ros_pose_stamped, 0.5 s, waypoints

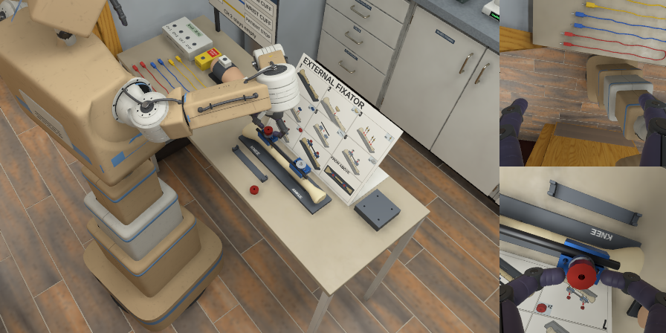R 386 -337 117, 0 0 -100, -9 100 0, 36, tips 0 -27 130, 0 26 131. L 299 282 326, 0 0 -100, 0 -100 0, 126, tips 0 75 146, 0 -74 147. Base. Camera -338 -888 1215, 43 38 -82, 66 -76 0
right_pose: {position: {x: 0.3864, y: -0.3369, z: 0.1170}, orientation: {x: 0.044, y: -0.999, z: -0.001, w: 0.001}}
right_gripper: {position: 0.0360}
right_thumb: {thumb_x: 0.0000, thumb_y: -0.0266, thumb_z: 0.1302}
right_index: {index_x: 0.0000, index_y: 0.0260, index_z: 0.1305}
left_pose: {position: {x: 0.2985, y: 0.2816, z: 0.3265}, orientation: {x: -1.000, y: 0.000, z: 0.002, w: 0.001}}
left_gripper: {position: 0.1261}
left_thumb: {thumb_x: 0.0000, thumb_y: 0.0746, thumb_z: 0.1460}
left_index: {index_x: 0.0000, index_y: -0.0741, index_z: 0.1465}
base: {forward: 0.0000, left: 0.0000, turn_left: 0.000}

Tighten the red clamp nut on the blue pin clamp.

right_pose: {position: {x: 0.3854, y: -0.3363, z: 0.1173}, orientation: {x: 0.588, y: -0.809, z: -0.002, w: 0.003}}
right_gripper: {position: 0.0363}
right_index: {index_x: 0.0000, index_y: 0.0269, index_z: 0.1304}
left_pose: {position: {x: 0.2984, y: 0.2814, z: 0.3267}, orientation: {x: -1.000, y: 0.000, z: 0.001, w: 0.000}}
base: {forward: 0.0001, left: 0.0002, turn_left: 0.000}
